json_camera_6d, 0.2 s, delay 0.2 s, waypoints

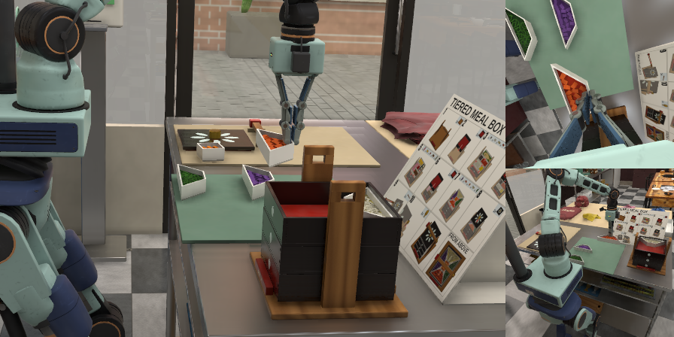R 74 -66 1621, -5 96 28, 99 1 15, 2. Base. Camera 578, 5 -96 -28
{"arm": {"position": [0.074, -0.066, 1.621], "rotation": [-0.140, -0.285, 0.948, 0.989, 0.010, 0.149], "gripper": 0.002}, "base": [0.000, 0.000, 0.000]}

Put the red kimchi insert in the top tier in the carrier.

{"arm": {"position": [0.056, -0.065, 1.506], "rotation": [-0.136, -0.282, 0.950, 0.989, 0.011, 0.145], "gripper": 0.000}, "base": [0.000, -0.001, 0.000]}
